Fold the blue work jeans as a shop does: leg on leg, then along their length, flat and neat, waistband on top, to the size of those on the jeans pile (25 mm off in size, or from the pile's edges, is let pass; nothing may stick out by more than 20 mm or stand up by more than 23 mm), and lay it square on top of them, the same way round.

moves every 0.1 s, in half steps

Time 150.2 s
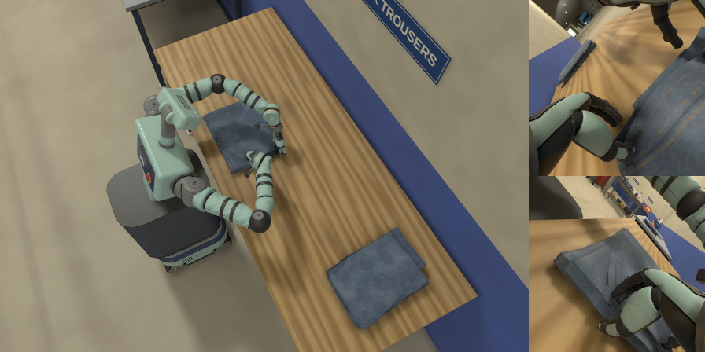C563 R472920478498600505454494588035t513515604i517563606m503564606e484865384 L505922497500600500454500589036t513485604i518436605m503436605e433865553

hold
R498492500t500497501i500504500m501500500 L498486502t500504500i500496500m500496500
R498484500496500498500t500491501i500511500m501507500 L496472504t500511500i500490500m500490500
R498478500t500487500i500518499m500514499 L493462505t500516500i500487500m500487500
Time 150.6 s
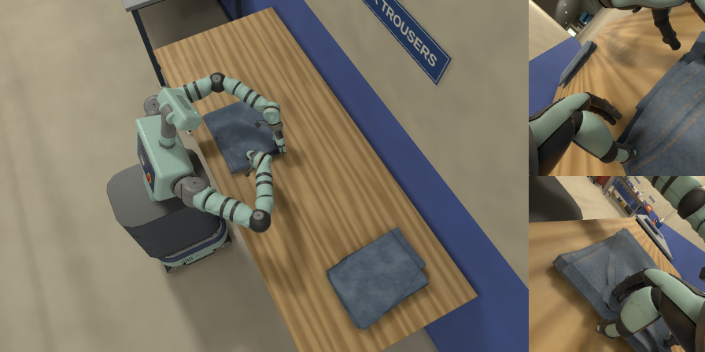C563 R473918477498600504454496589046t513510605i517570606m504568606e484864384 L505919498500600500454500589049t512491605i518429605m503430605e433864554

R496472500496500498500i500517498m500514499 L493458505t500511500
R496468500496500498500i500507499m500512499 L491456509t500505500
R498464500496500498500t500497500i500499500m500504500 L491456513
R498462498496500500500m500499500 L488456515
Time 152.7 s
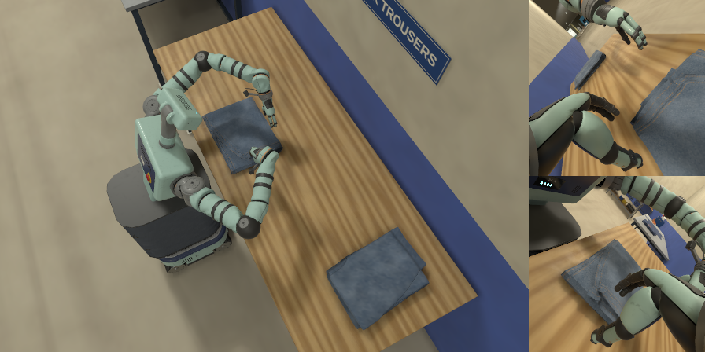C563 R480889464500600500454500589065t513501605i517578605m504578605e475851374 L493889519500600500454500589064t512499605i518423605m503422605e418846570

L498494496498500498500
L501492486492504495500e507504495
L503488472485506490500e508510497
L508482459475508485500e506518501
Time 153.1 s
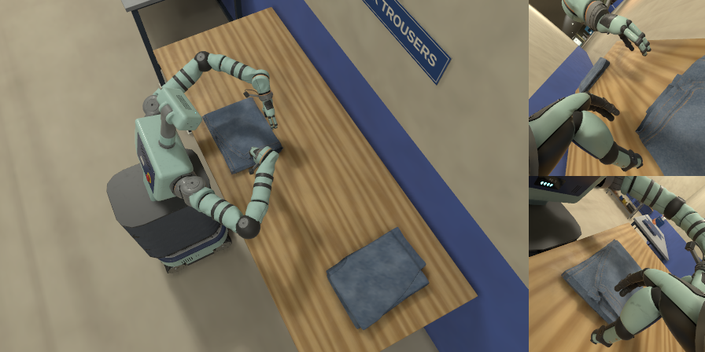C563 R479889463500600500454500589065t513501605i517578605m504578605e475851374 L494887514505600492457510590064t512499605i518423605m503422605e418847570

L511474449468510481500e508522501
L516462441460508476500e510528501
L520450438452504473500e510532501
L524438440447498471500e510534501
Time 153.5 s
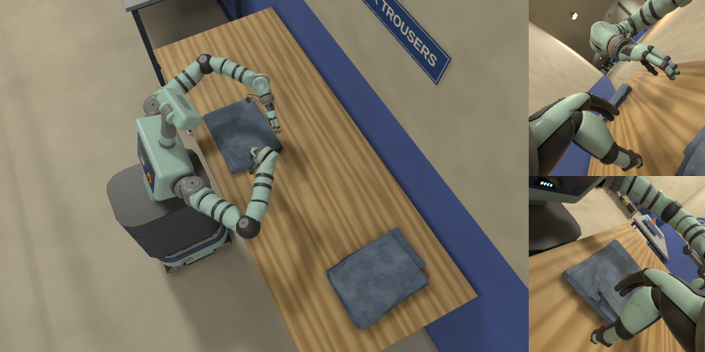C563 R480889463500600500454500589065t513501605i517578605m504578605e475851374 L500878500522589461466544583064t512499605i518422605m503422605e419851570

L529430451443490470500e510542503
L537424468440480472500e512552503
L547424489440468476500e510552503
L553432511441458482500e508554503
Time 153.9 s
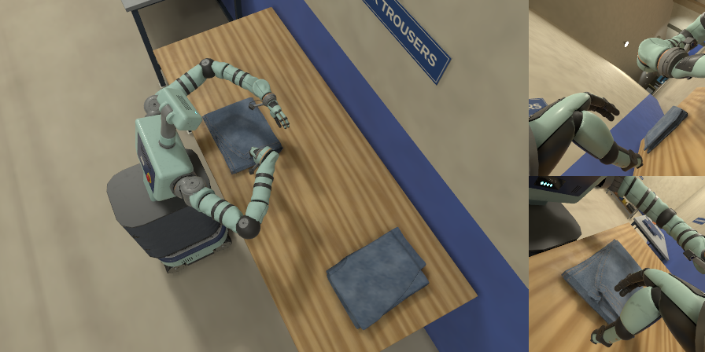C563 R480889463500600500454500589065t513501605i517578605m504578605e475851374 L510861493547559435466580549064t512499605i518422605m503422605e421859571

L557450534448450495500e506558503
L557478554457444510500
L556508568466442523500e504560498
L551532573478442536500e507552493
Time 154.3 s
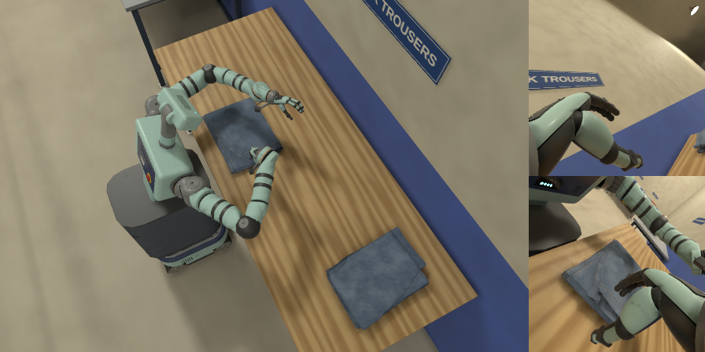C563 R480889463500600500454500589065t513501605i517578605m504578605e475851374 L524859506567548443445583506064t512499605i518422605m503422605e421870572

L543550575495446550500e511534487
L529556567508454557500e514512481
L509558555516466562500e516498478
L482558538522480564500e516492478
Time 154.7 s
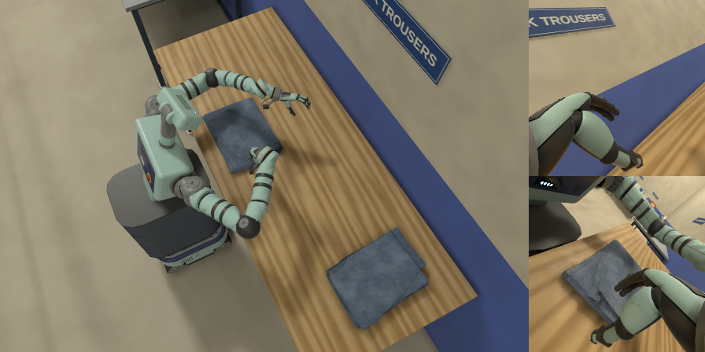C563 R480889463500600500454500589065t513501605i517578605m504578605e475851374 L529873520553578467415552489064t512499605i518422605m503422605e424873569

L459556524525496567500e518488478
L444550519527510567500e516486478
L435546524528520565500e514484481
L430542533526526561500e510484485
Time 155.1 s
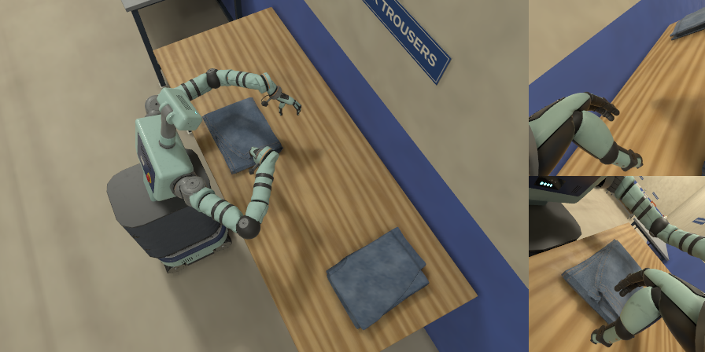C563 R480889463500600500454500589065t513501605i517578605m504578605e475851374 L515886526506598482400507504064t512499605i518422605m503422605e426871565

L429536547522532557500e507484491
L430524553519534552500e503480492
L436516554516534544500
L445506549511534535500
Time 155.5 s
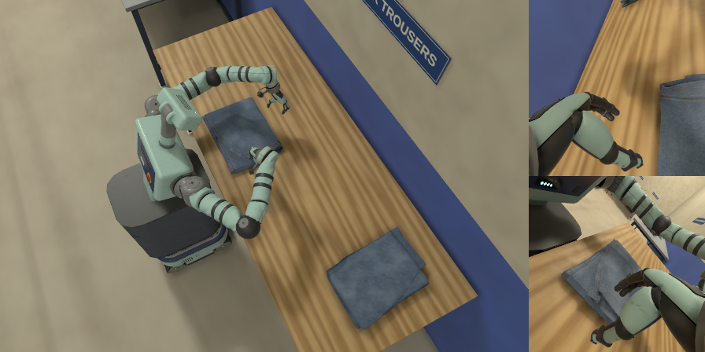C563 R480889463500600500454500589065t513501605i517578605m504578605e475851374 L500892537469595499409470528064t512499605i518422605m503422605e426867565

L453500544505530529500
L464496535504524522500
L473496525503518514500
L482496516501510508500
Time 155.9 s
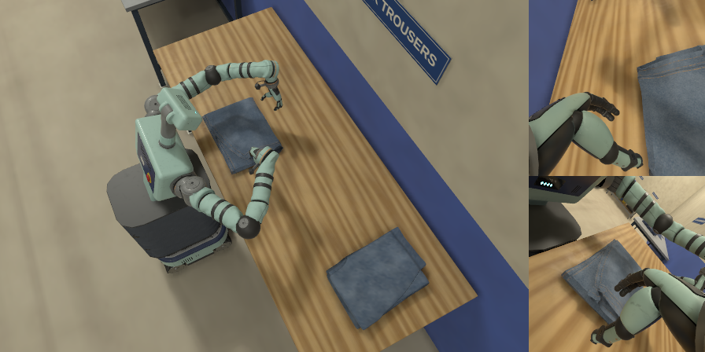C563 R480889463500600500454500589065t513501605i517578605m504578605e475851374 L493892544456590507420458542064t512499605i518422605m503422605e426865566

L491496507500504504500
L496496502500502502500
hold
hold
hold
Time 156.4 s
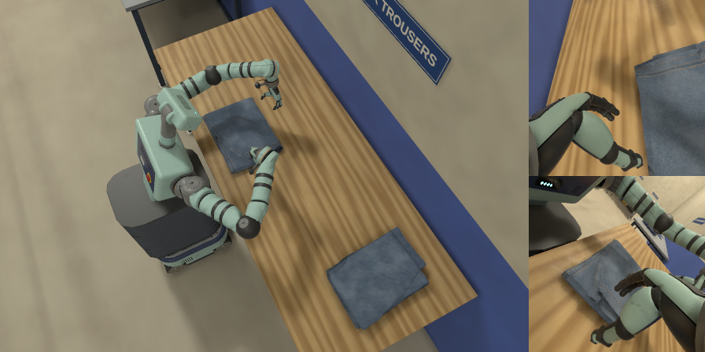C563 R480889463500600500454500589065t513501605i517578605m504578605e475851374 L492892545455589507421456543064t512499605i518422605m503422605e426865565

R495494506502500502500
R491490513508502505500
R483482524513502509500
R478474536519502514500e509498513
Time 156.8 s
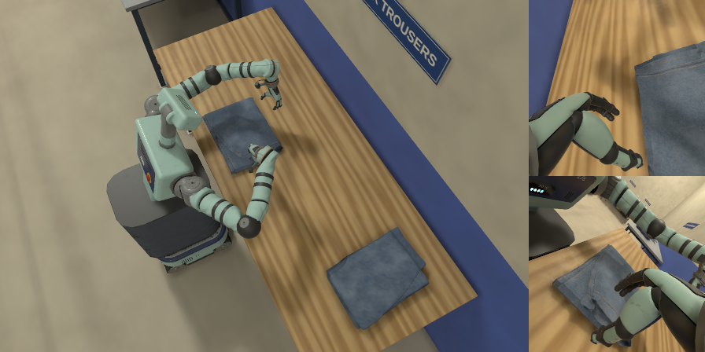C563 R477887468495600507455491589065t513501605i517578605m504578605e475851374 L492892545455589507421456543064t512499605i518422605m503422605e426865565

R475464546524504519500e509496513
R472454556530508525500e511498515
R472444561535512532500e510496517
R477432568539518536500e510496517
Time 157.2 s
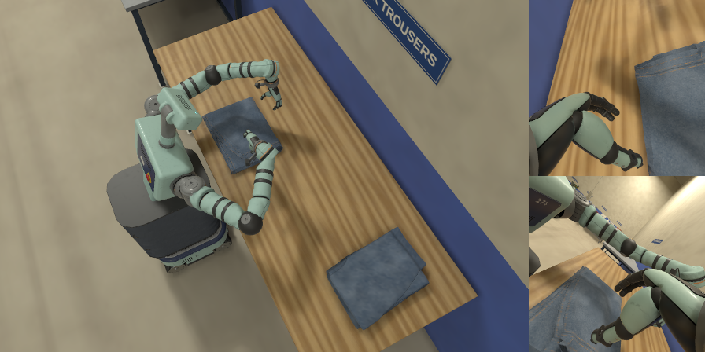C563 R471876481476592531466462586065t513501605i517578605m504578605e477850377 L492892545455589507421456543064t512499605i518422605m503422605e426865565

R485422571540524540500e512498519
R497416572538530546500e514496523
R511414569535538552500e512490525
R529420567531544555500e514494525
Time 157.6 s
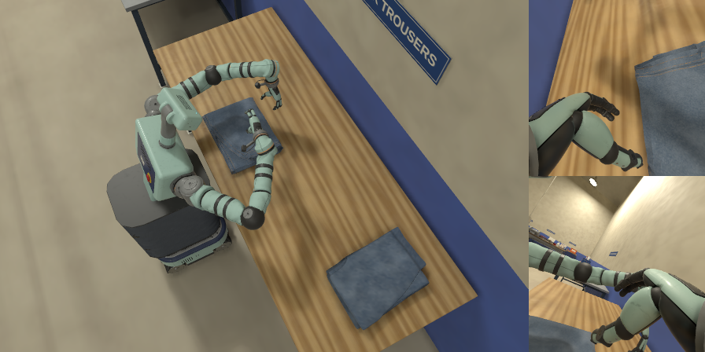C563 R472857498458568561506436576065t513501605i517578605m504578605e479847381 L492892545455589507421456543064t512499605i518422605m503422605e426865565

R548432561524552559500e513494527
R563450555514558562500e513494527
R574474546504560563500e513492531
R577500534496562562500e511490531
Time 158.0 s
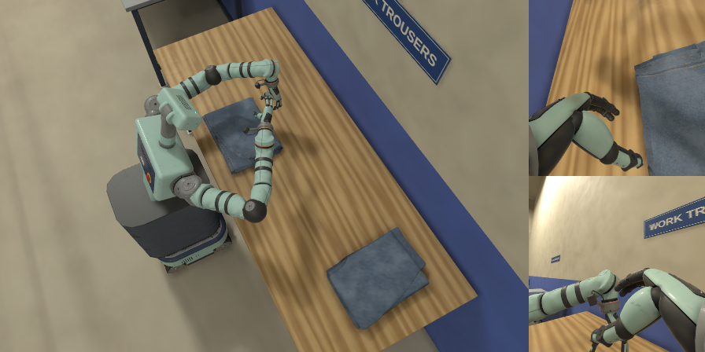C563 R487848510463544582564448556065t513501605i517578605m504578605e481844387 L492892545455589507421456543064t512499605i518422605m503422605e426865565

R574530519482564559500e509488531
R566552505470562555500e507486529
R549570489463558553500e505484529
R531580475455552550500e503482528
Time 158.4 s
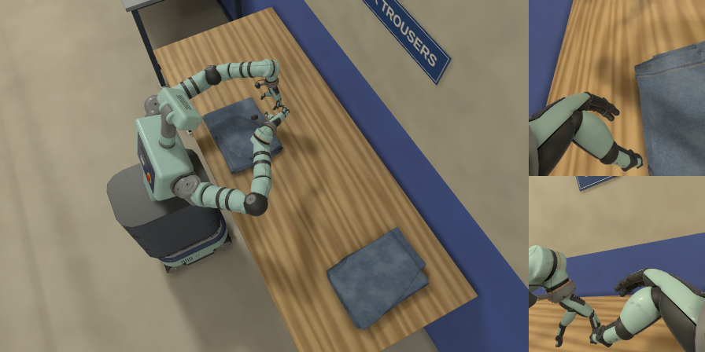C563 R501862510481552583596493526065t513501605i517578605m504578605e482841392 L492891545455589507421456543064t512499605i518422605m503422605e426865565

R510584463449544545500e501480528
R493580453446538541500e501480528
R479570448444530537500e501482526
R467558444446522533500
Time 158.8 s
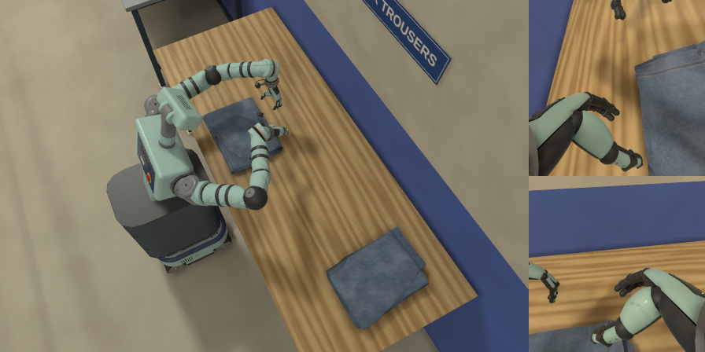C563 R499880498481576563596527496065t513501605i517578605m504578605e481837397 L492892545455589507421456543064t512499605i518422605m503422605e426865565

R461548444449514529500
R461534448453508525500
R463522452460506522500e502492522
R466514460466504519500
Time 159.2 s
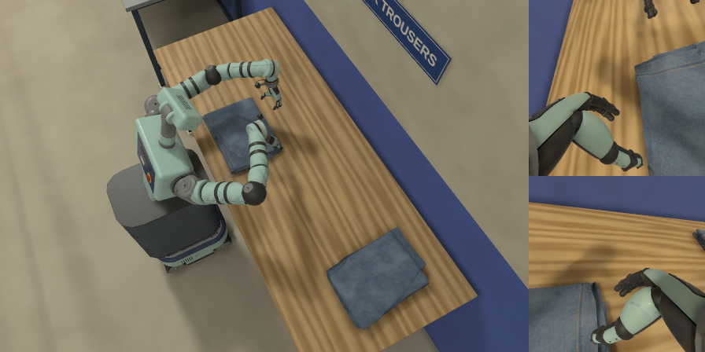C563 R491888486470587538589540479065t513501605i517578605m504578605e480833400 L492892545455589507421456543064t512499605i518422605m503422605e426865565

R471508469472500515500
R478504478481500510500
R487500487489500507500
R493498493 L496496500
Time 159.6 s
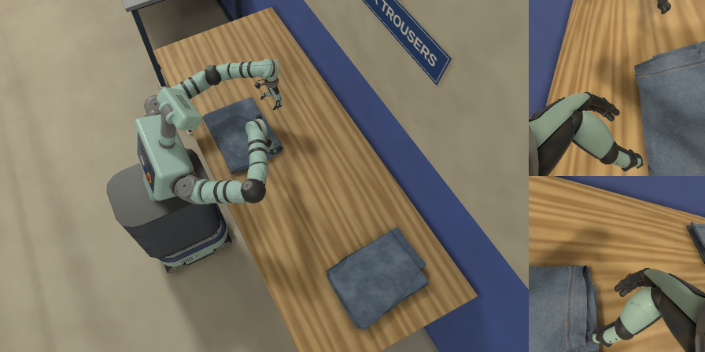C563 R487889482463589528586544474065t513501605i517578605m504578605e480831401 L492892545455589507421456543064t512499605i518422605m503422605e426865565

hold
R498498500498500500500
R498496500
hold
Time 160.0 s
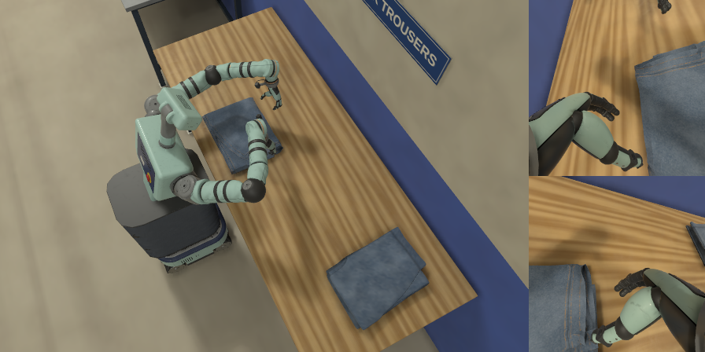C563 R487889482463589527586544473065t513501605i517578605m504578605e480831401 L492892545455589507421456543064t512499605i518422605m503422605e426865565

B499502495
B496506484
B493511470
B490517458
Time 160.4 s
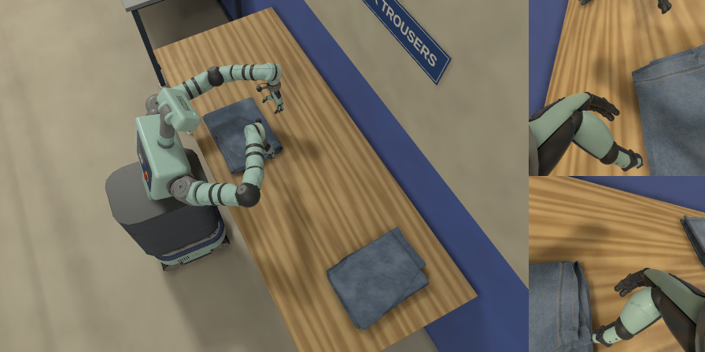C563 R486889475465589529584544468065t513501605i517578605m504578605e474831397 L495892538455589510424456548064t512499605i518422605m503422605e429865564

B487521448
B486524439
B485527432
B484529428
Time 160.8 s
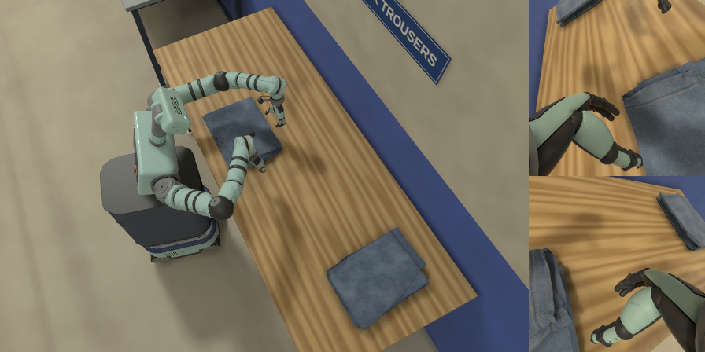C563 R476889459471589535576544452065t513501605i517578605m504578605e451831385 L497891518458589519435456562064t512499605i518422605m503422605e437865557

B484529427
B484529429
B484527433
B486524439
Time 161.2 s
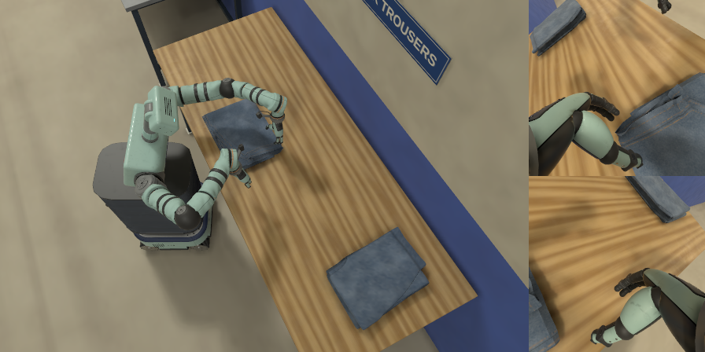C563 R462889443480589541564543437065t513501605i517578605m504578605e422831376 L496891497463589527450456575064t512499605i518422605m503422605e446865546

B488520448
B490516459
B493511472
B497506485
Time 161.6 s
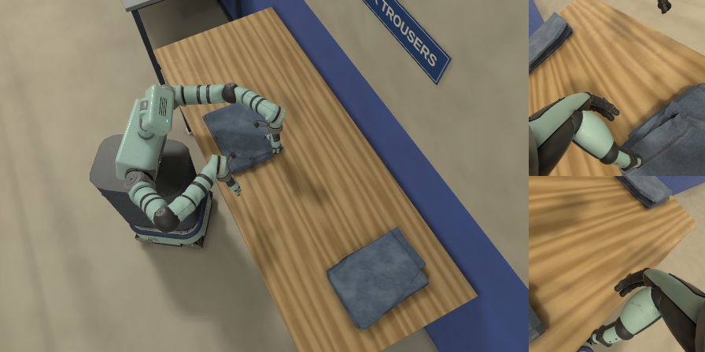C563 R454889436484589543557543430065t513501605i517578605m504578605e404831373 L493891486467589531458456580064t512499605i518422605m503422605e450865539

hold
hold
R498498500
hold
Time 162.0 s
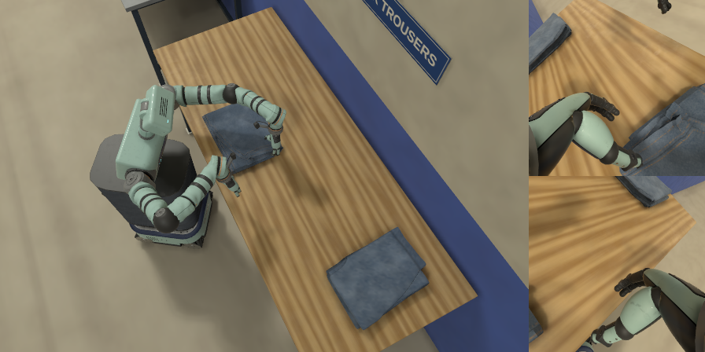C563 R454889435484589543556544430065t513501605i517578605m504578605e403831373 L494892485467589531459456580064t512499605i518422605m503422605e450865539

hold
hold
hold
hold
R506500517502500498500 L498500502500500502500
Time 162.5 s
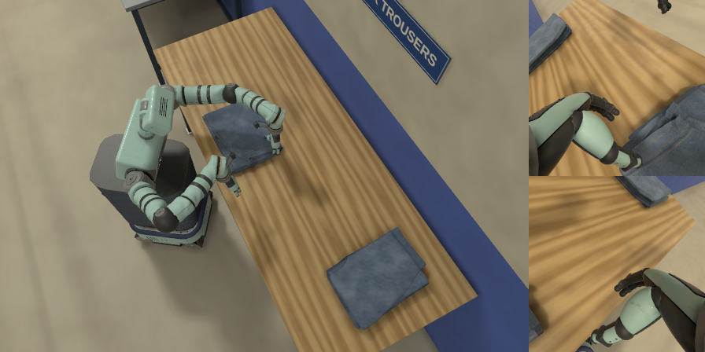C563 R454889435484589543556544430065t513501605i517578605m504578605e403831373 L494892485467589531459456580064t512499605i518422605m503422605e450865539

R513504535502502498500 L498502504
R518508546504504498500 L500506504500498504500
R521510548 L500506504499498506500
R521510550506502497500 L498508504501500506500
